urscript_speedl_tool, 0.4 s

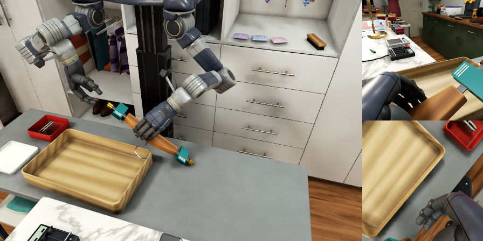R -295 498 786, 79 57 -22, -51 82 26, 36, tips 15 21 124, 24 72 125, 7 72 125, -10 40 66, -21 39 59. L -142 600 737, -61 77 18, 44 14 89, 40, tips 15 -19 124, 21 -73 126, 4 -74 125, -12 -73 122, -27 -69 109. Base. Camera 743, 0 61 79, 100 0 0

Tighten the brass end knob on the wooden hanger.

speedl(in_tool([-0.015, 0.034, -0.047, -0.17, 0.04, -0.42]), a=5) # right
rq_move(159) # right
set_thumb([0.000, 0.000, 0.000]) # right
set_index([0.000, 0.000, 0.000]) # right
set_middle([0.000, 0.000, 0.000]) # right
set_ring([0.000, 0.000, 0.000]) # right
set_little([0.000, 0.000, 0.000]) # right
speedl(in_tool([-0.078, 0.018, -0.047, -0.12, -0.21, 0.10]), a=5) # left
rq_move(188) # left
set_thumb([0.000, 0.000, 0.000]) # left
set_index([0.000, 0.000, 0.000]) # left
set_middle([0.000, 0.000, 0.000]) # left
set_ring([0.000, 0.000, 0.000]) # left
set_little([0.000, 0.000, 0.000]) # left
set_base([0.000, 0.000, 0.000])
